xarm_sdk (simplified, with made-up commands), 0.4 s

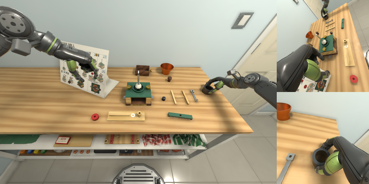R 587 -487 33, 12 41 -90, 97 -26 0, 56, tips 15 11 125, 24 81 125, 6 81 125, -10 40 66, -22 39 59. L 431 210 244, 0 0 -100, -43 90 0, 22, tips 15 -21 125, 15 -73 126, 7 -43 74, -10 -40 66, -21 -39 59. Base. Head 0 46. Camera 104 -1 496, 70 0 -72, 0 -100 0
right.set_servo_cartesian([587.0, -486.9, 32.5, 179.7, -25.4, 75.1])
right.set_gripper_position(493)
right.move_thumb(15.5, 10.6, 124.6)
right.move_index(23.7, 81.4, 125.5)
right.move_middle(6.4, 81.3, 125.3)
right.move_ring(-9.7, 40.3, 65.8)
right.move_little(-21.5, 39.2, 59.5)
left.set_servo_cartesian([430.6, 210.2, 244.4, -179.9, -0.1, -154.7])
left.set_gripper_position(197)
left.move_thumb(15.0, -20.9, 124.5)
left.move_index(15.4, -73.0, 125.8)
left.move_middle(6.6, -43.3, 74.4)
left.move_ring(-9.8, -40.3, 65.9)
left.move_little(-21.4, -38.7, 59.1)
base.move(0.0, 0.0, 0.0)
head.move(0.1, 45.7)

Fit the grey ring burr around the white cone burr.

right.set_servo_cartesian([586.6, -487.0, 32.7, 179.7, -25.3, 75.1])
right.set_gripper_position(334)
right.move_thumb(16.3, 33.2, 121.5)
right.move_index(22.8, 69.0, 124.4)
right.move_middle(6.4, 69.1, 123.0)
right.move_ring(-9.7, 40.3, 60.8)
right.move_little(-20.4, 39.7, 55.8)
left.set_servo_cartesian([430.2, 210.1, 244.5, -179.8, -0.1, -154.7])
left.move_thumb(15.3, -20.7, 124.5)
left.move_index(15.4, -73.6, 125.8)
left.move_middle(6.6, -43.4, 74.1)
left.move_ring(-9.8, -40.2, 66.0)
left.move_little(-20.6, -38.9, 58.4)
